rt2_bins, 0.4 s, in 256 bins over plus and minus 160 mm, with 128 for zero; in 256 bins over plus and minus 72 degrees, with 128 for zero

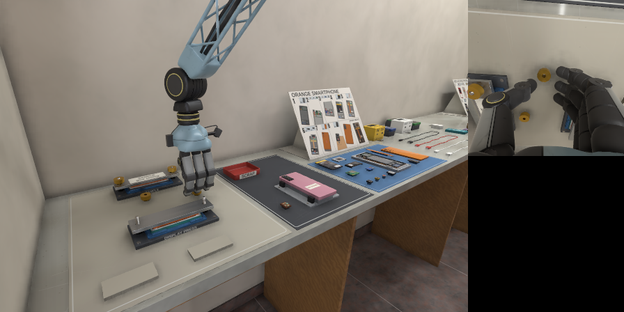R 838 -52 45, 0 1 -100, -98 20 0, 34, tips 0 -30 176, 30 27 178, 0 27 178, -30 27 178. Base. Camera 278 323 358, 68 -66 -33, -70 -71 -1

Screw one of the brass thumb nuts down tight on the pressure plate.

0 129 128 125 128 128 128 198 128 128 128 128 128 128 128 128 128 128 128 128 128 128 128
